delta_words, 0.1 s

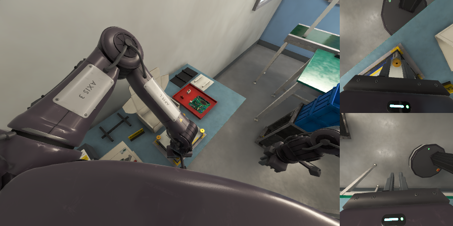R 436 609 112, -1 100 0, -63 -1 -77, 12. L 40 658 145, 0 100 0, -100 0 -4, 31. Base. Head 10 58. Camera 741, 0 85 53, 100 0 0

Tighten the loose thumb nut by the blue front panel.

R right 0 L near 1 ccw 6 B500500500 E500500
